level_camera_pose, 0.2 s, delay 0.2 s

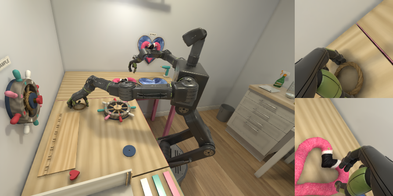R -75 461 1211, 0 100 0, -77 0 64, 28, tips 15 26 124, 23 69 125, 7 69 125, -10 41 66, -21 39 60. L -394 596 757, -2 100 -1, 94 2 35, 87, tips 15 6 124, 23 -94 125, 6 -98 125, -10 -40 66, -21 -39 59. Base. Camera 609, 8 52 85, 99 -15 0
R481615553500600500423500564028t500500500i500500500m500500500r500500500l500500500 L402649439498600499594502535087t500500500i500500500m500500500r500500500l500500500 B500500500

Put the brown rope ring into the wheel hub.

R481615553501600500423500564028t499499501m500501499l499500499 L402649439498600499594502535066t500494500i500507500m500507500r500500499
